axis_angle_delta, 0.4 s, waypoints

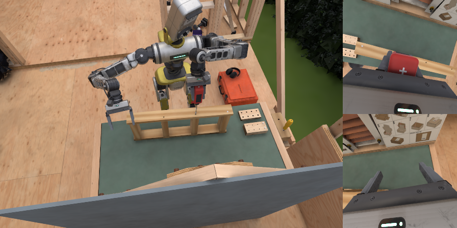R 481 -399 342, 72 0 -69, 0 -100 0, 100. L 473 -1 428, 42 -6 -91, -11 -99 1, 42. Base. Camera 1070 -250 1317, -51 9 -85, 24 97 -4

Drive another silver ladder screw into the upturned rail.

right position: 0.3 0.0 -0.1; rotation: 0.15 0.84 0.52 0.2
left position: 0.3 0.0 -2.1; rotation: 0.49 0.85 -0.20 1.9; gripper: 2.0
base: 0.0 0.0 0.0
